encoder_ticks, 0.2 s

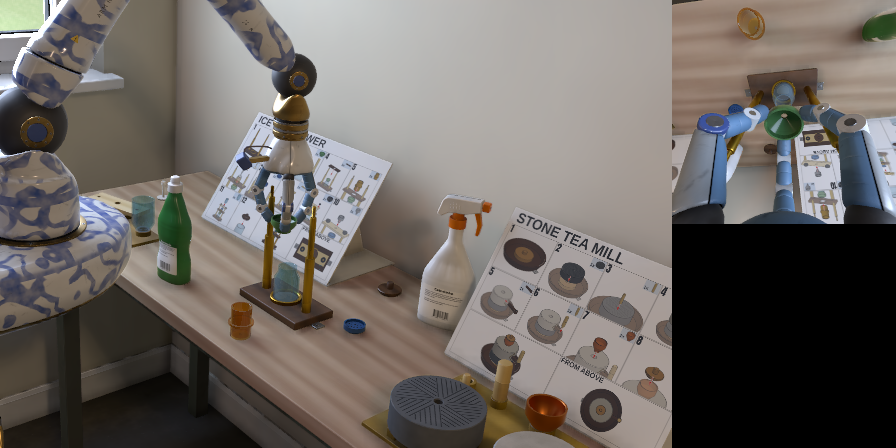R joints 11 25 -11 114 6 42 -81, 446 -148 874, -1 -1 -100, 58 81 -1, 40, tips 0 -28 146, 24 14 146, -25 14 146. Torso joints 495. Base. Camera -466 -1227 1441, 64 67 -37, 74 -67 8
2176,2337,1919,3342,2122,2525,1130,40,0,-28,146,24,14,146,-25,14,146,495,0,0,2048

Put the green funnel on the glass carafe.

2195,2404,1947,3323,2123,2476,1073,26,0,-18,143,14,8,141,-13,7,142,495,0,0,2048
